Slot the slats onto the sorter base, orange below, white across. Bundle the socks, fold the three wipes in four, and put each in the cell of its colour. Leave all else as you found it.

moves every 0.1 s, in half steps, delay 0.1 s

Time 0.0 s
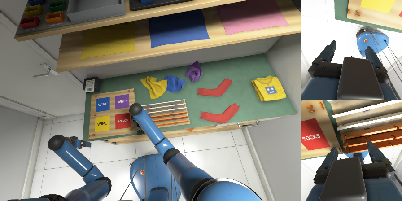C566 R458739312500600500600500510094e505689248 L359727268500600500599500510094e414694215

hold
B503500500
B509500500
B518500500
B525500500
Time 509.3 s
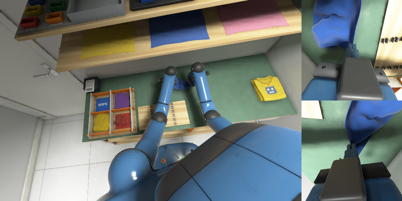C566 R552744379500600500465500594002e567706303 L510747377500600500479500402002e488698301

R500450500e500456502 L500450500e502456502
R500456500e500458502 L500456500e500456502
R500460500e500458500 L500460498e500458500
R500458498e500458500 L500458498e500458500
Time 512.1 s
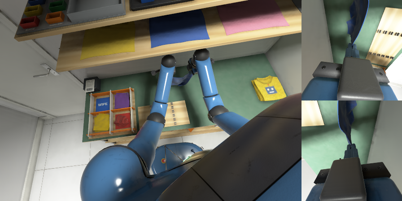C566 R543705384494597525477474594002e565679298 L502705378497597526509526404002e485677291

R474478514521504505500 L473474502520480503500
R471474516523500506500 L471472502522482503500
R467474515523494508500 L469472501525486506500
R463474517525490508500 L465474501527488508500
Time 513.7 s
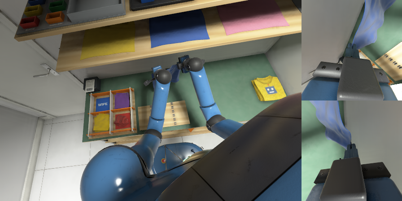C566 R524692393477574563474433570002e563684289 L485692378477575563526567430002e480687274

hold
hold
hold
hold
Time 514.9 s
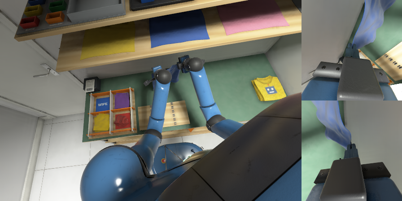C566 R524692393477574563474433570002e563684289 L485692378477575563526567430002e480687274

hold
hold
hold
hold
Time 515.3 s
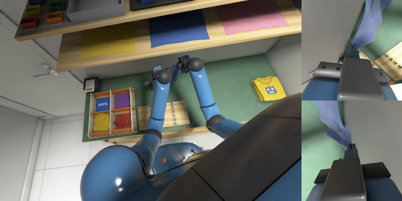C566 R524692393477574563474433570002e563684289 L485692378477575563526567430002e480687274

hold
hold
hold
hold
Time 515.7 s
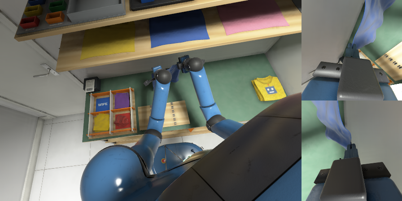C566 R524692393477574563474433570002e563684289 L485692378477575563526567430002e480687274

hold
hold
hold
hold
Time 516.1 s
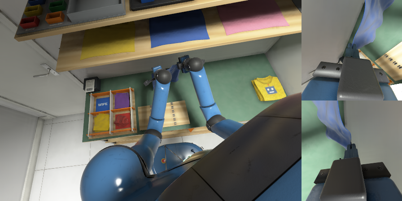C566 R524692393477574563474433570002e563684289 L485692378477575563526567430002e480687274

hold
hold
B500498500
B500492500
B500483500
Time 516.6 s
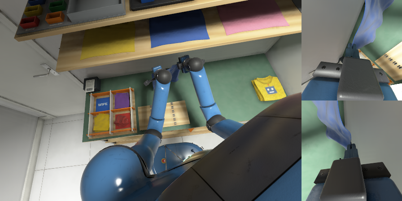C566 R526691393477574563474433570002e564684289 L486692379477575563526567430002e482687275

L506498499 B500474500
B500466500
B500458500
B500452501
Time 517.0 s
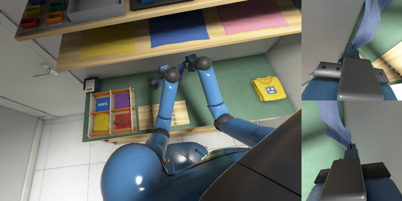C566 R543692395477574563474433570002e579684291 L503691380477575563526567430002e496687276

B500447501
B500444500
B500442500
B500441501
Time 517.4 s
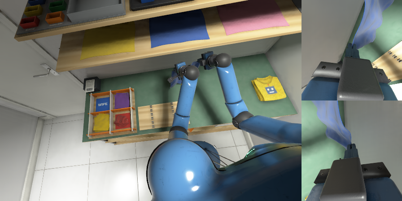C566 R568692397477574563474433570002e603684293 L528691382477575563526567430002e520687278

B500441501
B500444500
R498498500 B500448500
B500453500
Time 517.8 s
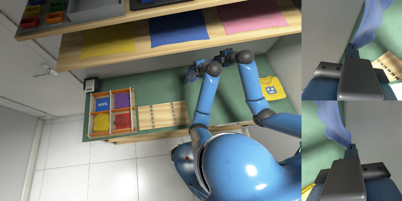C566 R590691399476574563474433570002e628684296 L550691384477574562526567430002e545687280

B500459500
B500467500
B500475501
B500484500
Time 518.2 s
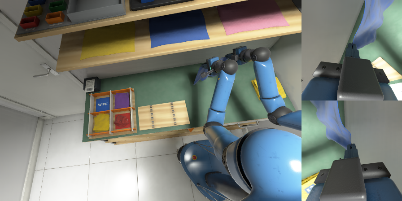C566 R606691401476574563474433570002e643684297 L566691386476574562526567430002e560687282

hold
hold
hold
hold
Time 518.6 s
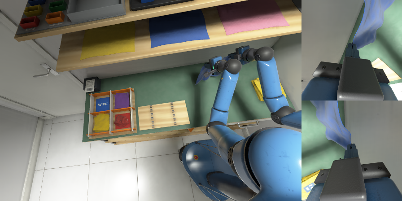C566 R605691401477574563474433570002e645684297 L566692386477575562526567430002e562687282

hold
hold
hold
hold
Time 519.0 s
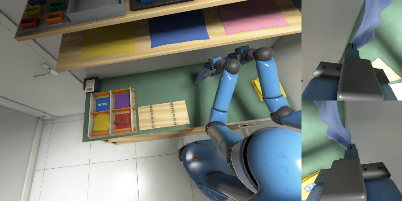C566 R606691401477574563474433570002e645684297 L567691386477575562526567430002e562687282

hold
hold
hold
hold
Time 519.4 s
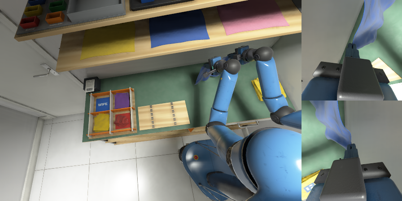C566 R605691401477574563474433570002e645684297 L566691386477575562526567430002e562687282

hold
R497506504 L495506503
R491512507 L489512506
R484520512 L482520511
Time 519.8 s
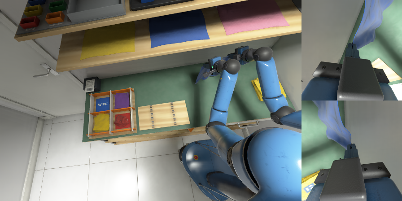C566 R605693402477574563474433570002e644684298 L565693387477575563526567430002e562687282

R481528515 L478528515
R481536515 L476538515
R482542511 L478544511
R490546497 L489544494
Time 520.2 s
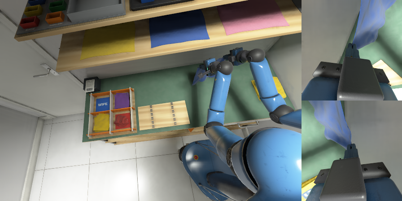C566 R600702405477574563474433570002e643683298 L560702390477575562526567430002e559688281

R501546478 L499544478
R509542467 L507542467
R514538462 L512538461
R514538462 L516538462
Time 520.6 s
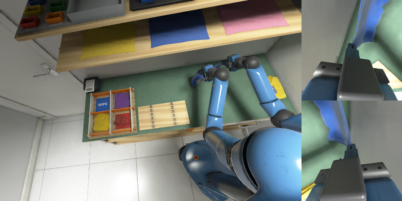C566 R603712398477574563474433570002e646687291 L562712382477574563526567430002e558691272

R514538462 L516538464
R514538464 L514538464
R514538462 L514538462
R514538462 L514538462
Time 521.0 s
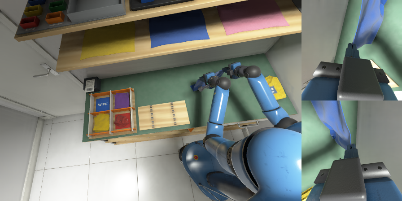C566 R606720389477574563474433570002e650691281 L565720374477574563526567430002e557693263

R514538462 L514538462
R514536462 L514538462
R514538462 L514538462
R514538462 L514538462
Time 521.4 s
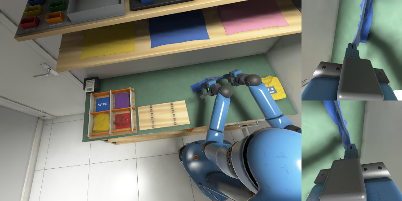C566 R609729381477574563474433570002e653693272 L568729366477574563526567430002e555694255

R514538462 L514538462
R516536460 L514536460
R516536460 L516536460
R514536460 L516536460
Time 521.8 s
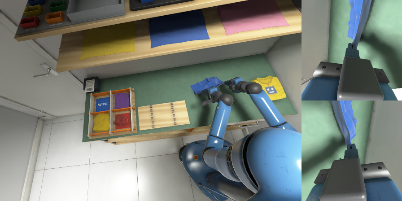C566 R612736373477574563474433570002e657694263 L571736358477574563526567430002e553695248

R514536460 L514534460
R516534460 L514534458
R516534460 L514534460
R514534458 L516534460
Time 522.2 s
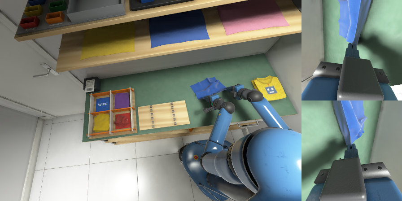C566 R615744364477574563474433570002e661695254 L574744349477574563526567430002e550695242

R514534458 L516534458
R516532458 L516532458
R516532458 L514532458
R517528456 L515528456
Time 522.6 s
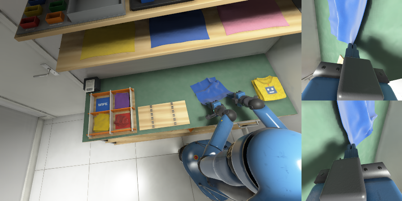C566 R619751355477574563474433570002e665694246 L578751340477574563526567430002e547694238

R517522454 L517522454
R515516456 L517518456
R514512462 L514512462
R510508471 L510508471
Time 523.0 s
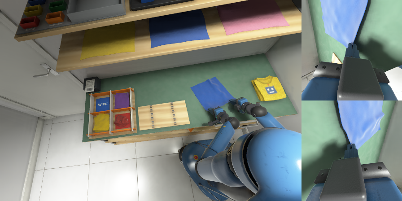C566 R622755345477574563474433570002e669692238 L581755330477574563526567430002e543694236

R507506479 L507506481
L503504490
R500500498
hold
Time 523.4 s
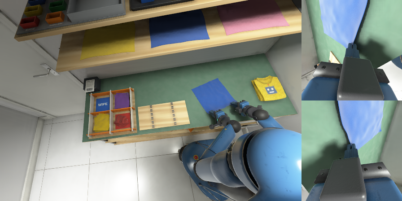C566 R623756343477574563474433570002e670692236 L582756328477575562526567430002e541693236

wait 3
R500500500500500500512 L500498500502500500512
hold
L500500500500500500500
hold
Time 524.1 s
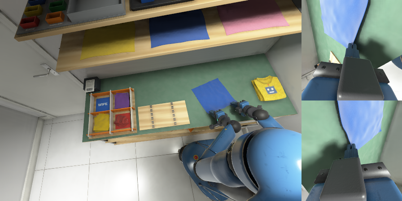C566 R623756343477574563474433570010e670692236 L582756328477574563526567431002e541693236

hold
hold
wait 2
R506496489500500500503 L504496486
R510490477500500500509 L508490475498500500509
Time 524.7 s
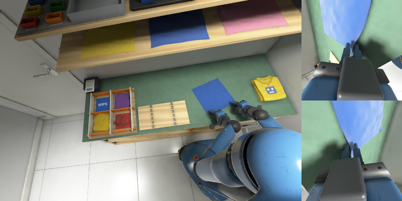C566 R623756342477574563474433570014e670691235 L583756327477574563526567431014e541693235

R510480473494500497500 L508480473492500497500
R512472477487500494520 L506472477487500494520
R509466495477500490500 L497466491479500493500
R504464513469500489515 L491464509471500490520
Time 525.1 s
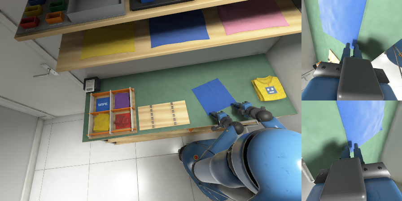C566 R626751337479579557472439574031e671691233 L584751322479579557528561426027e539693234

R495472536467500489500 L483472530468500487500
R492486553468500487504 L479486547467500489504
R488498565468500487500 L475498559467500489500
R488502569467500489505 L474502563467500489504
